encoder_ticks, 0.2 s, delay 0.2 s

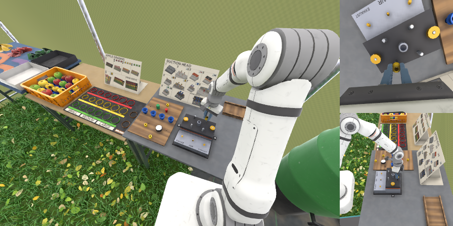R joints -11 25 116 0 39 38, 514 91 136, 0 0 -100, 45 89 0, 18. Torso joints 530. Base. Camera -3 173 737, 62 19 -76, 29 -96 0
1919,2334,3373,2048,2487,2483,18,530,0,0,2048

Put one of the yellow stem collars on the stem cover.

1918,2348,3376,2048,2470,2484,0,530,0,0,2048
